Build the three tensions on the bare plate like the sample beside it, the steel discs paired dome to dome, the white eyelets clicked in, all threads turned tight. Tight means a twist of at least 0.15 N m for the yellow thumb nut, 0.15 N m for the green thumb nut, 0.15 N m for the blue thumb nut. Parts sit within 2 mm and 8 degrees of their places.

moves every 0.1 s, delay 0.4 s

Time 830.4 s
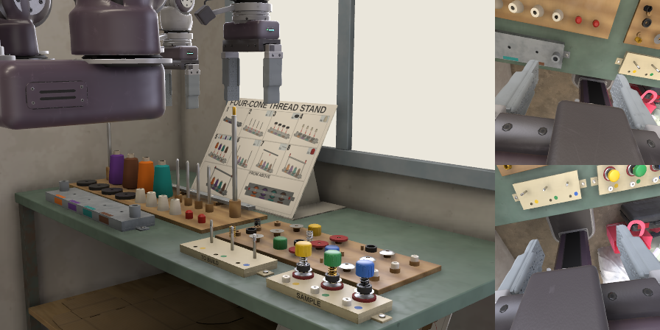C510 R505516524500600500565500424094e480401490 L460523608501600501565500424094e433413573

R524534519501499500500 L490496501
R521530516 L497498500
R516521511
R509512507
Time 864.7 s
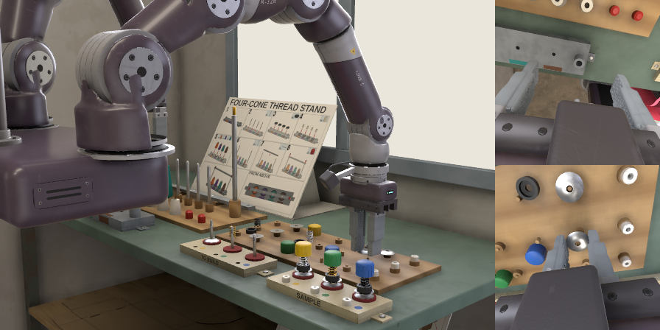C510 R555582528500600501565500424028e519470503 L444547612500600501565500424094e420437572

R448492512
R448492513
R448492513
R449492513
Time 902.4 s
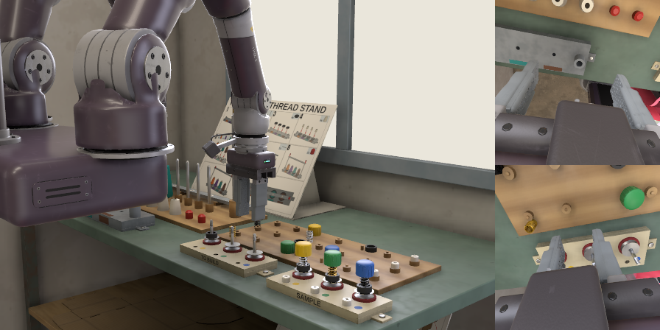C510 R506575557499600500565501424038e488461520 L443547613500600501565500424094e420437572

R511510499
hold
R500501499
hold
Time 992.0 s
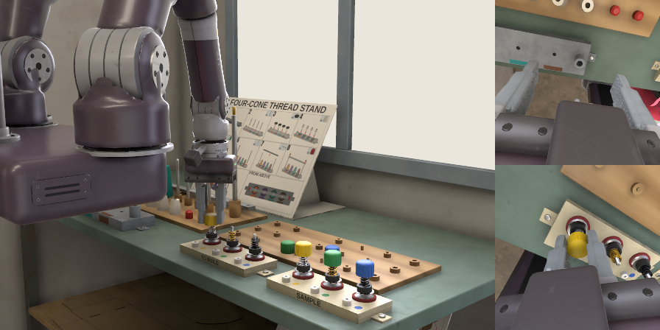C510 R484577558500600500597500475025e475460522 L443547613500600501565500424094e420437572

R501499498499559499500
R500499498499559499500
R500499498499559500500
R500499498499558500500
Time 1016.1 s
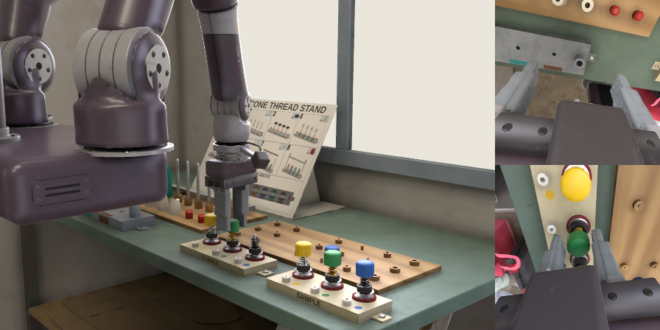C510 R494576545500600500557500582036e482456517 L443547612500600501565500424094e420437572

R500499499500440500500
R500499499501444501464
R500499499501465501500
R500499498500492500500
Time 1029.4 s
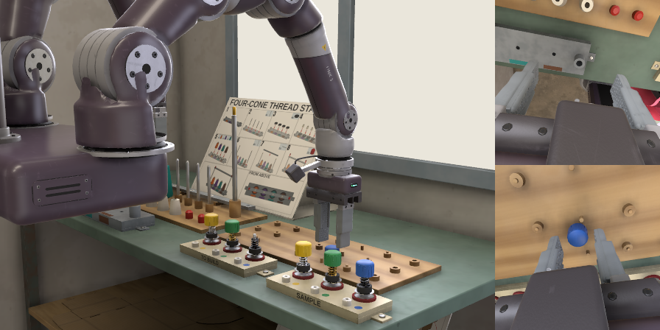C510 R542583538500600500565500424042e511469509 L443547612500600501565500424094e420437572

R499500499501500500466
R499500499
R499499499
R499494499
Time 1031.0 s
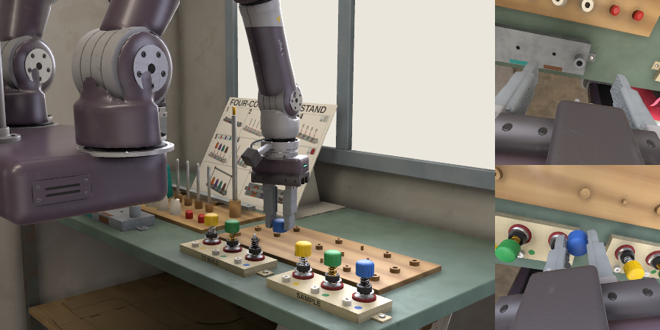C510 R515573533501600501591499459026e496454508 L443547612500600501565500424094e420437572

R499501499500495500500
hold
hold
R500501499
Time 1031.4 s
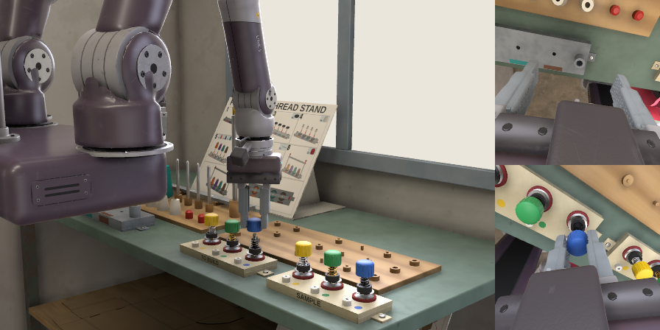C510 R505573532500600500600500490026e490451508 L443547612500600501565500424094e420437572

R500504500
R500505500
R500504499
R500504498
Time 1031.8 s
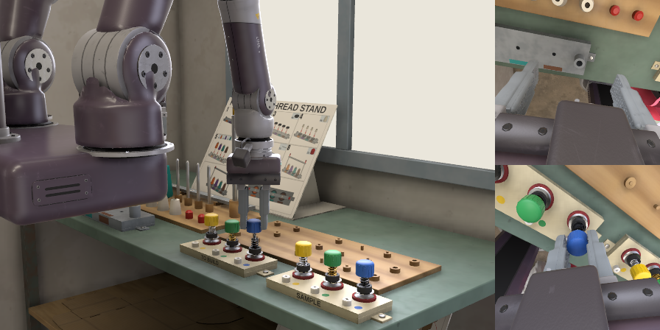C510 R505573532500600500600500492026e490452508 L443547612500600501565500424094e420437572

R500504499500504500500
R500502499500524500500
R500502499500546500500
R500502499500556500500
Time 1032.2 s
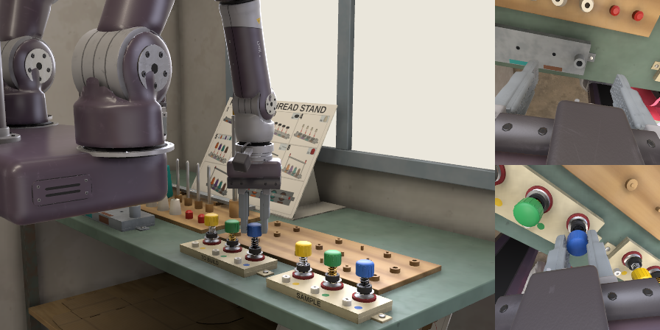C510 R505575532500600500600500492026e490453509 L443547612500600501565500424094e420437572

R500502499500558499500
R500502499500558499500
R500502499500558500500
R500502499500558500500
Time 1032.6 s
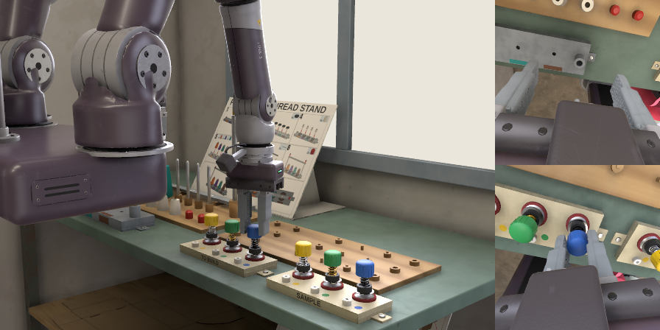C510 R505575532500600500587500450026e491454510 L443547612500600501565500424094e420437572

R500502499500559500500
R500502499500558500500
R500502499500558500500
R500502499499558500500
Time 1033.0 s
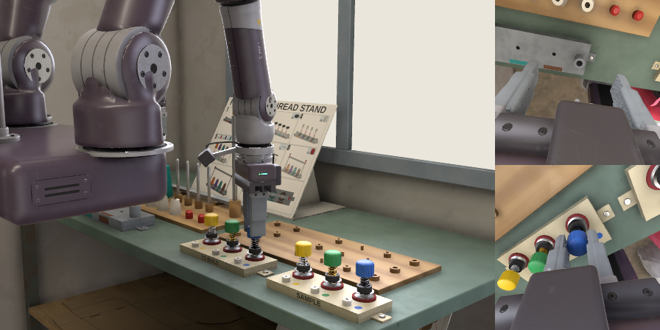C510 R505576532500600500519500402026e491454510 L443547612500600501565500424094e420438572

R500502499499558500500
R500502499500558500500
R499502499500559500500
R499502499499559500500
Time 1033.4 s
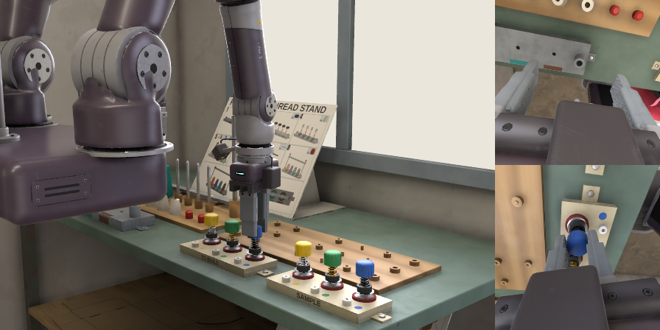C510 R505576532500600501438501422026e491454510 L443547612500600501565500424094e420438572

R499502499500554500500
R499502499500534500500
R499502499500513500500
hold
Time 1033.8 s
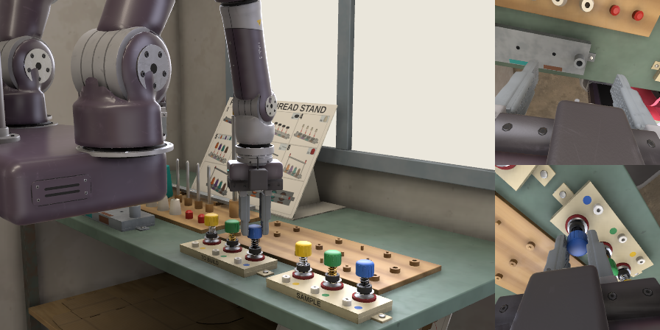C510 R505576532500600500400500496026e491454510 L443547612500600501565500424094e420438572

hold
R500502499500475500510
R500502499500450500500
R500501499500440500500
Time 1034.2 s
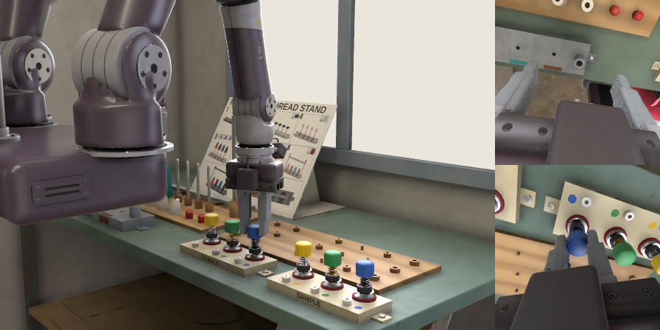C510 R505576532500600500407500536026e491454510 L443547612500600501565500424094e420438572

R499499498500441500500
R499499498501440500500
R500499499501439501500
R500499499500440501500
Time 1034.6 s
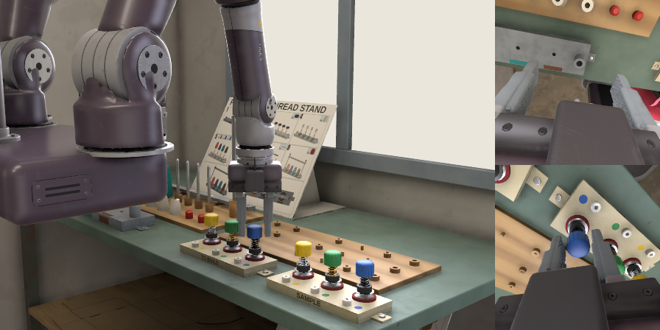C510 R505576532500600500401500490036e491454510 L443547612500600501565500424094e420438572

R500500500500440500500
R500500500500440500500
R500499499500439500500
R499499499501439500500
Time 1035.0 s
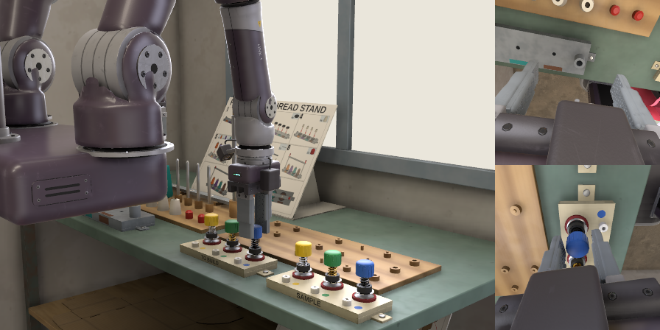C510 R505576532500600500446500416036e491454510 L443547612500600501565500424094e420437572

R499499499501439501500
R500499499500440500500
R500500499500440500500
R499500499500440500500
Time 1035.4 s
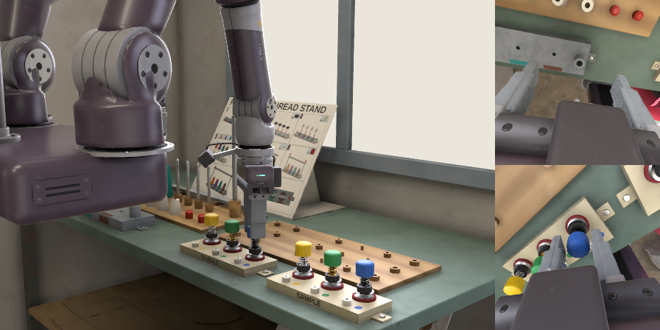C510 R505576532500600500532500405036e491454510 L443547612500600501565500424094e420437572

R499499499500440500500
R499499499501440500500
R500499499501440500500
R500499499500439500500
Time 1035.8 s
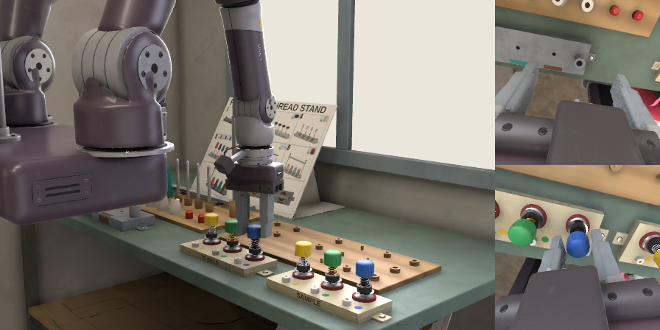C510 R505576532500600500590500456036e491454510 L443547612500600501565500424094e420437572

R500499499500440500500
R500500499500440500500
R500500499500440500500
R499499499501440500500
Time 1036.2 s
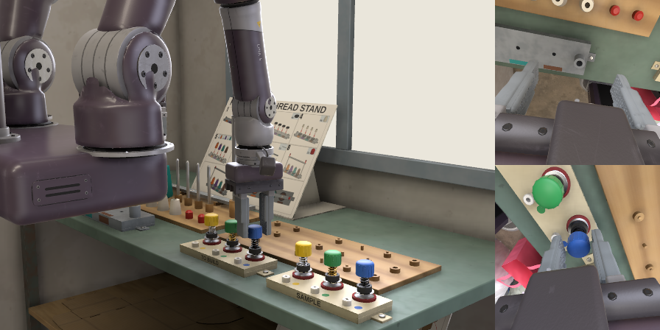C510 R505576532500600500585500552036e491454510 L443547612500600501565500424094e420437572

R499499499501439500500
R500499498500440500500
R500499498500444500464
R500499499500465500500
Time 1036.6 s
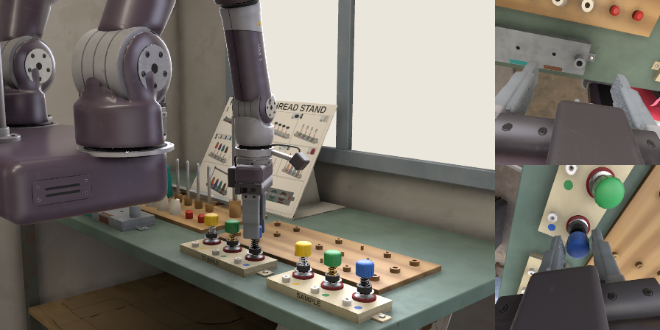C510 R505576532500600500512500599036e491454510 L443547612500600501565500424094e420437572

R500500499500492500500
R500500499500523500500
R500500499500548500500
R500500499500558500500
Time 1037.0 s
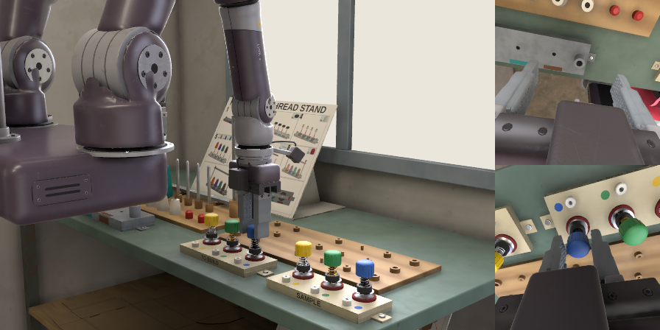C510 R505576532500600500435500576026e491454510 L443547612500600501565500424094e420437572

R500500499500560500500
R500500499500560500500
R500500499500560500500
R500500499499560500500
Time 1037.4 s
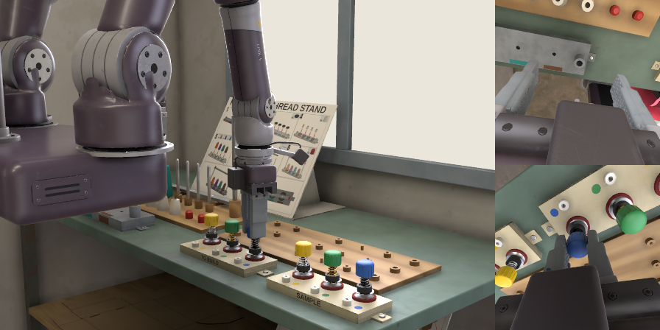C510 R505576532500600500473500596026e491454510 L443547612500600501565500424094e420437572

R500500499499561500500
R500500499499561500500
R500500498499560500500
R500500498499560500500
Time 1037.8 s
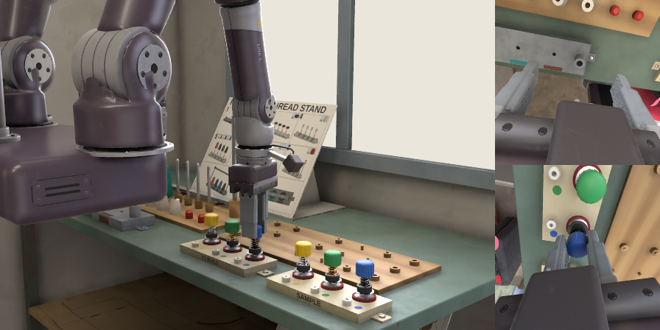C510 R505576532500600501558500581026e491454510 L443547612500600501565500424094e420437572

R500500498499561500500
R500500498500561500500
R499500498500560500500
R499500498499560500500
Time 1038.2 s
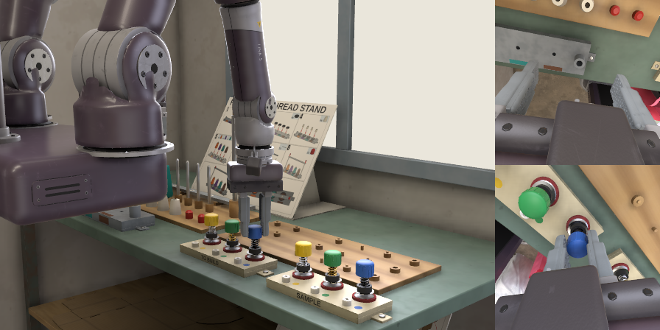C510 R505576532500600500600500506026e491454510 L443547612500600501565500424094e420437572

R499500498499560500500
R499500498499560500500
R499500498499561500500
R499500499499560500500
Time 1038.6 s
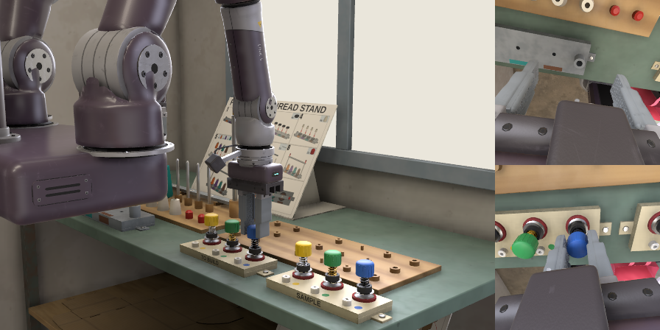C510 R505576532500600501566500425026e491454510 L443547612500600501565500424094e420437572

R499500499499560500500
R499500499499560500500
R499500499499561500500
R499500499500560500500
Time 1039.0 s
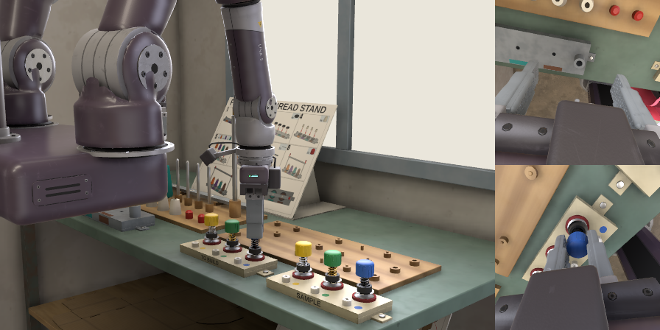C510 R505576532500600501482501402026e491454510 L443547612500600501565500424094e420437572

R499500499500560500500
R499500499500560500500
R499500499500557500500
R499500499500536500500
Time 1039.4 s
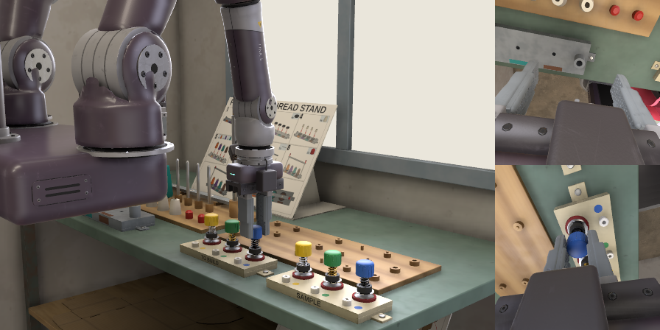C510 R505576532500600500412500452026e491454510 L443547612500600501565500424094e420437572

hold
R500500499500502500500
hold
hold
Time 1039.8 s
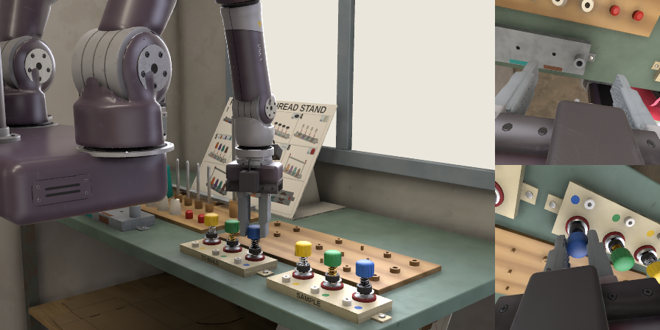C510 R505576532500600501406500533026e491454510 L443547612500600501565500424094e420437572

R500500499500475500510
R500500499500450500500
R500499500500440500500
R500499500500440500500
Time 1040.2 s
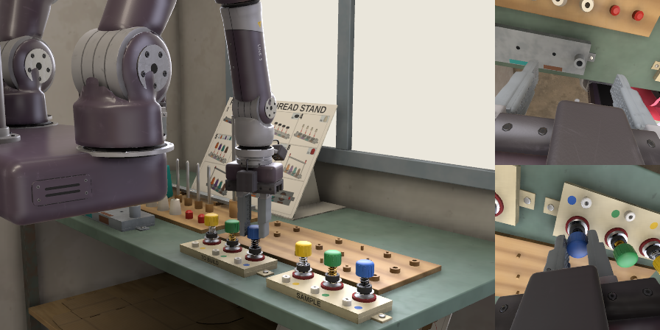C510 R505576532500600501407500538026e491454510 L443547612500600501565500424094e420437572

R500499499500440500500
R500499499500440501500
R500499499501440501500
R500499499501439500500
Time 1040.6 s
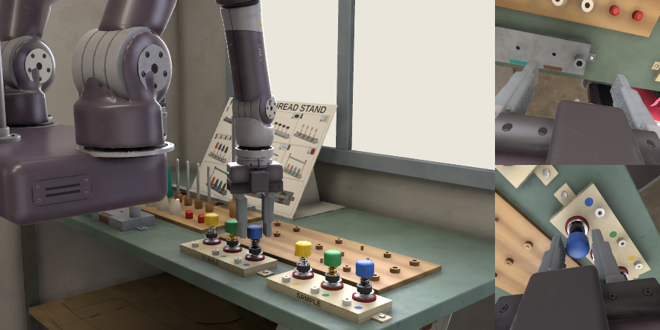C510 R505577532500600500405500469036e491454510 L443547612500600501565500424094e420437572

R499499499500440500500
R499499499500440500500
R500500500500440500500
R500500499500440500500
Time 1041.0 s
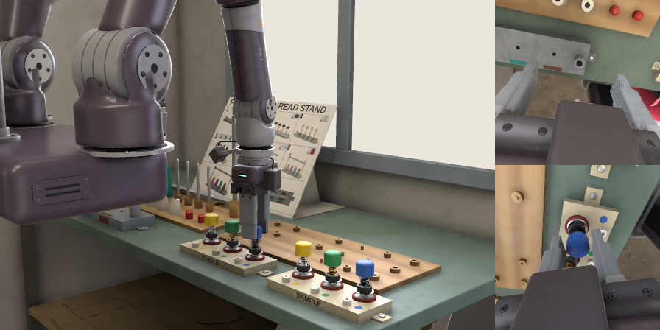C510 R505577532500600500465500406036e491454510 L443547612500600501565500424094e420437572

R499499499500439501500
R499499499500440501500
R500499499501440500500
R500499499501440500500
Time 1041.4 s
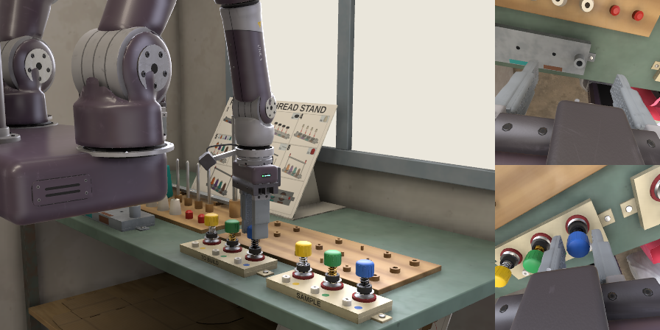C510 R505577532501600500551500414036e491454510 L443547612500600501565500424094e420437572

R499499499500439500500
R499499499500439500500
R499499499500440500500
R500500498501441500500
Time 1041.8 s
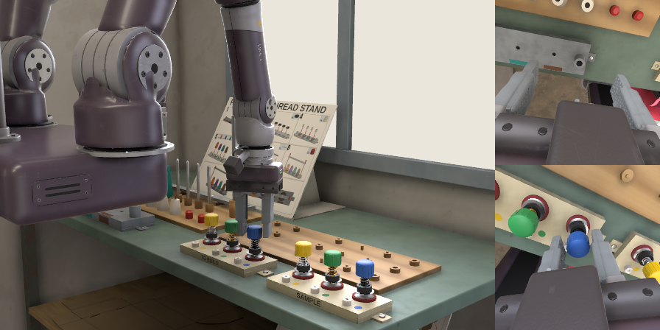C510 R505576532500600501599500486036e491454510 L443547612500600501565500424094e420437572

R500500498501439500500
R500499499500440500500
R500499499500439500500
R500499499501440500500
